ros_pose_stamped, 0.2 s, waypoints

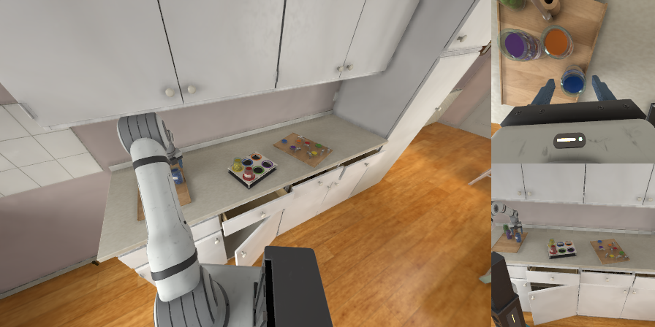R 366 -587 115, 12 -11 -99, -67 -74 0, 73. Base. Head -87 41. Camera -72 66 742, 4 -75 -65, -100 -5 0
pose: {position: {x: 0.3662, y: -0.5870, z: 0.1154}, orientation: {x: 0.930, y: -0.358, z: 0.078, w: 0.029}}
gripper: {position: 0.0732}
base: {forward: 0.0000, left: 0.0000, turn_left: 0.000}
head: {pan: -1.517, tilt: 0.714}

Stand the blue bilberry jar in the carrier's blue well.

pose: {position: {x: 0.3662, y: -0.5871, z: 0.0901}, orientation: {x: 0.930, y: -0.358, z: 0.079, w: 0.028}}
base: {forward: -0.0003, left: 0.0000, turn_left: 0.000}
